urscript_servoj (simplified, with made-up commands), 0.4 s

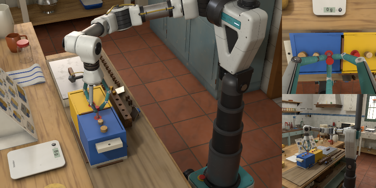R joints 79 30 -71 73 -104 101 -11, 610 -129 206, -2 -3 -100, -62 -78 4, 16, tips 0 -12 198, 13 8 199, -13 8 199. Torso joints 424. Base. Camera 1084 1137 1212, -39 -72 -57, -87 48 -2
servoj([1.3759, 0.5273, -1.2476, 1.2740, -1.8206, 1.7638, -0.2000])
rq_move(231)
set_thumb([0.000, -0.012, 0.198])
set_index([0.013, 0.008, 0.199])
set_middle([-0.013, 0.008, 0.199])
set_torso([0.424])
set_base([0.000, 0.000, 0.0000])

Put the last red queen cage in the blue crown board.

servoj([1.3433, 0.5285, -1.2598, 1.2709, -1.8379, 1.7262, -0.2038])
rq_move(253)
set_thumb([0.000, -0.001, 0.195])
set_index([-0.005, -0.002, 0.192])
set_middle([0.004, -0.001, 0.192])
